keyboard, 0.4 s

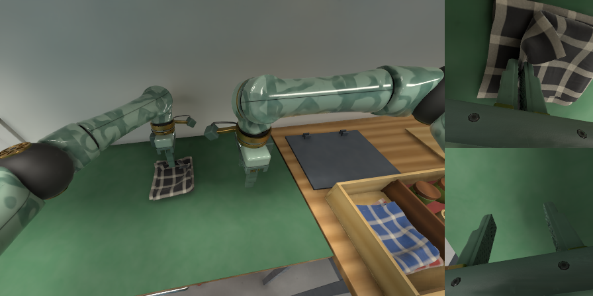R 61 369 269, 0 100 0, -16 0 99, 57. L -172 464 380, 3 97 -24, 17 -24 -96, 5. Base. Head -10 46. Camera 492, 0 72 69, 100 0 0

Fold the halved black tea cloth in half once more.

L> r1 w5 i1 z37
